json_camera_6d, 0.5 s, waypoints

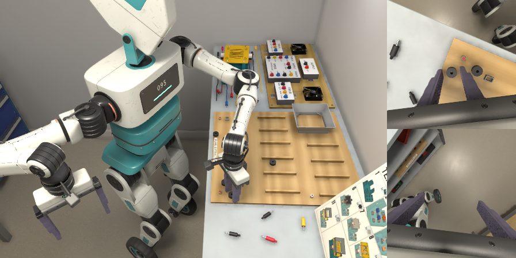R -305 252 869, 6 72 69, -84 41 -35, 128. L 139 233 1140, 6 72 69, -43 -60 67, 41. Base. Camera 993, -6 -72 -69
{"right": {"position": [-0.305, 0.252, 0.869], "rotation": [0.535, 0.562, -0.630, -0.842, 0.410, -0.350], "gripper": 0.128}, "left": {"position": [0.139, 0.233, 1.140], "rotation": [-0.900, 0.340, -0.274, -0.432, -0.603, 0.670], "gripper": 0.041}, "base": [0.000, 0.000, 0.000]}

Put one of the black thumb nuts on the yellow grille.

{"right": {"position": [-0.305, 0.252, 0.869], "rotation": [0.536, 0.562, -0.630, -0.842, 0.410, -0.350], "gripper": 0.128}, "left": {"position": [0.139, 0.233, 1.140], "rotation": [-0.900, 0.340, -0.274, -0.432, -0.603, 0.670], "gripper": 0.017}, "base": [0.000, 0.000, 0.000]}
